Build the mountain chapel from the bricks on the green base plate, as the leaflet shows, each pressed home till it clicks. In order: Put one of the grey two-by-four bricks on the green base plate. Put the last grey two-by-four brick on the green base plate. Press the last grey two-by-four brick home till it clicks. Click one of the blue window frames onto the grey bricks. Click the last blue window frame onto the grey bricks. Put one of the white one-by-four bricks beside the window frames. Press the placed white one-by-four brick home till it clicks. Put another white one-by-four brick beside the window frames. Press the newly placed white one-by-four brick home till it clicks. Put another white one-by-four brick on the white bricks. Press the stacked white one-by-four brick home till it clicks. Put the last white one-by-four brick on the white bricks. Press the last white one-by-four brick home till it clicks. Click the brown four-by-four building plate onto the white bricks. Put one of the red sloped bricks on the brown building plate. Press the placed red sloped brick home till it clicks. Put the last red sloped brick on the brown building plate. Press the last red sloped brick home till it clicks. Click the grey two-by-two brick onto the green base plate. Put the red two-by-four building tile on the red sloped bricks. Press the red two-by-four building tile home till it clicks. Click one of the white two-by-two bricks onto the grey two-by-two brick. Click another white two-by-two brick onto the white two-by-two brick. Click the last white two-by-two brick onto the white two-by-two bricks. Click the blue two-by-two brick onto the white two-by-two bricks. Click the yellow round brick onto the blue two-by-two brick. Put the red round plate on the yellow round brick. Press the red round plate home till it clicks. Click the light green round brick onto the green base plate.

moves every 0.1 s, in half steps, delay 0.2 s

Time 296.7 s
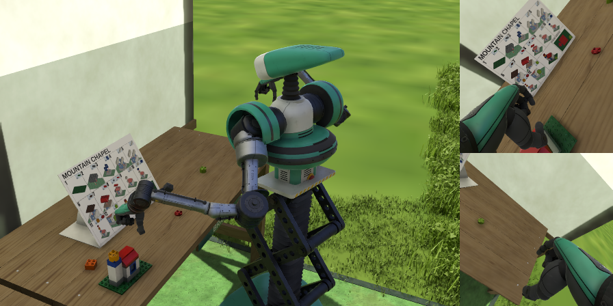C525 R552675778499600501407498537049t515503624i515591625m507544574r490540566l478539559e635679741 L433723563502600499563498422023t517480607i517427608m506457574r490459563l478460558e526687543

L545522624501556498500
L544522625503556499500l500501501
L545522624502556501500
L545522624502554501500e453498502
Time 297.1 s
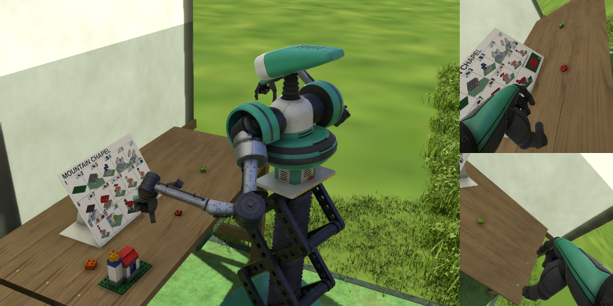C525 R552675778498600501407498537049t515503624i515591625m507544574r490540566l478539559e635679741 L442727588501600498530498404023t517480607i517427608m506457574r490459565l479460559e525689544

L543524623500552500500
L543530623501548498500
L541536617503544499500
L537548604502536501500
